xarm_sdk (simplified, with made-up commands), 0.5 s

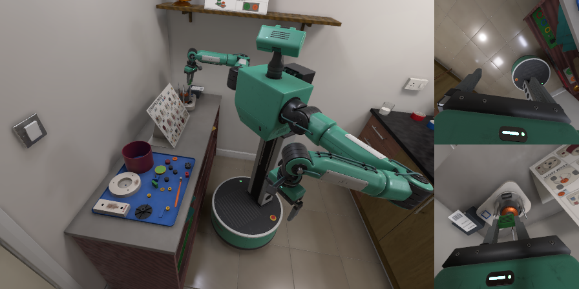R 127 -767 242, 6 -13 -99, 89 46 -1, 35. L 389 448 313, 0 0 -100, 0 -100 0, 110. Base. Camera 818 675 900, -44 -64 -63, -85 53 7
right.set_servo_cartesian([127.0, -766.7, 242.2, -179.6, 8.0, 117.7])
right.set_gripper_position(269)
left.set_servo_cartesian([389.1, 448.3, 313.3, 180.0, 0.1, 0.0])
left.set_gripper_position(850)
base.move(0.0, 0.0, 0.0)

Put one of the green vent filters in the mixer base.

right.set_servo_cartesian([130.9, -763.5, 186.9, -180.0, 8.5, 118.6])
right.set_gripper_position(0)
left.set_servo_cartesian([389.0, 448.4, 313.3, 180.0, 0.1, 0.0])
base.move(-0.1, 0.1, 0.0)
